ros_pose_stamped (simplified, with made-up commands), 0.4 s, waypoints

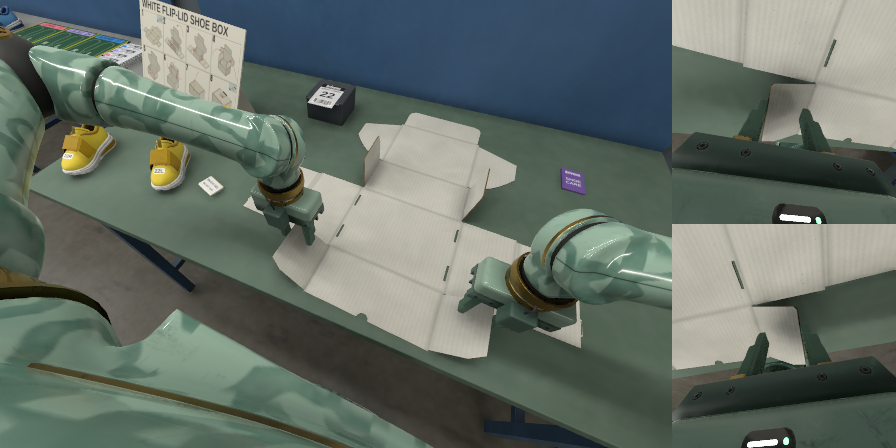R 373 -130 65, 0 6 -100, -1 -100 -6, 46. L 381 218 65, 1 -6 -100, -2 -100 6, 46. Base. Head 25 55. Camera 155 31 503, 52 24 -82, 42 -91 0
right_pose: {position: {x: 0.3726, y: -0.1300, z: 0.0653}, orientation: {x: -1.000, y: 0.003, z: -0.002, w: 0.029}}
right_gripper: {position: 0.0459}
left_pose: {position: {x: 0.3805, y: 0.2183, z: 0.0651}, orientation: {x: 1.000, y: -0.008, z: 0.004, w: 0.030}}
left_gripper: {position: 0.0456}
base: {forward: 0.0000, left: 0.0000, turn_left: 0.000}
head: {pan: 0.436, tilt: 0.960}

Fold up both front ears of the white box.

right_pose: {position: {x: 0.3723, y: -0.1614, z: 0.0644}, orientation: {x: -0.993, y: 0.004, z: 0.000, w: 0.120}}
right_gripper: {position: 0.0111}
left_pose: {position: {x: 0.3815, y: 0.2502, z: 0.0642}, orientation: {x: 0.993, y: -0.007, z: 0.003, w: 0.121}}
left_gripper: {position: 0.0065}
